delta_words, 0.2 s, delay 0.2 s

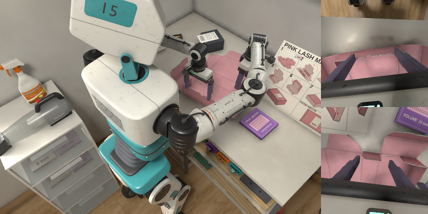R 328 989 916, -9 99 6, -66 -1 -75, 90. L 98 993 866, 0 100 1, -75 0 66, 123. Base. Camera 1081, -7 78 62, 100 9 0

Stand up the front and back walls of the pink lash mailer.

R right 3 down 41 away 2 tipright 1 L down 16 away 2 tipleft 1 open 1 B500500500
